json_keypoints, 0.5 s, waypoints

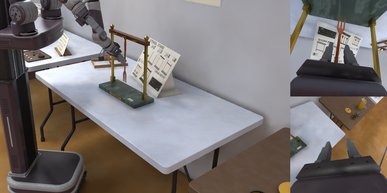R 462 -310 1261, 73 -23 -64, 7 -92 40, 48. L 493 96 995, 48 46 -75, -70 72 0, 36. Base. Camera 776 -1724 1622, -7 90 -42, 100 9 3
{"right": {"points": [374.7, -282.8, 1337.9, 460.1, -278.8, 1247.0, 464.5, -341.4, 1274.2]}, "left": {"points": [435.9, 40.6, 1084.6, 473.3, 116.2, 994.8, 512.5, 76.1, 994.8]}, "base": [0.0, 0.0, 0.000]}

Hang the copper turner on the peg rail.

{"right": {"points": [373.7, -283.7, 1337.9, 459.1, -279.8, 1247.0, 463.5, -342.4, 1274.4]}, "left": {"points": [353.9, 43.0, 1141.2, 390.7, 111.8, 1045.8, 425.7, 68.1, 1044.2]}, "base": [0.1, 0.0, 0.000]}
